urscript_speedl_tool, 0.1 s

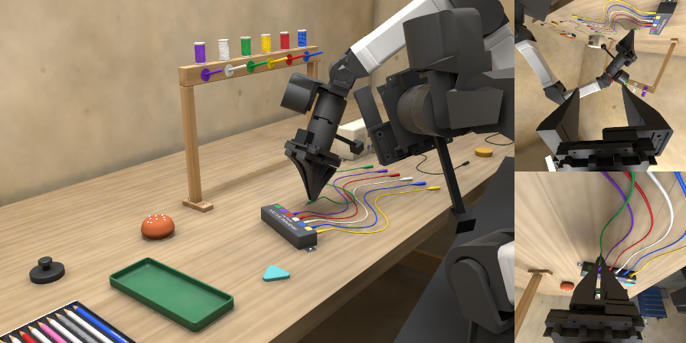R 100 390 961, -37 88 -29, 62 1 -78, 4. L 204 198 673, 2 23 97, -94 33 -6, 75. Camera 428, -1 33 94, 100 4 0

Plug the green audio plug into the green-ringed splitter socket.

speedl(in_tool([-0.029, -0.027, 0.040, 0.29, -0.20, 0.57]), a=5) # right
rq_move(255) # right
speedl(in_tool([0.000, 0.000, 0.000, 0.00, 0.00, 0.00]), a=5) # left
rq_move(0) # left
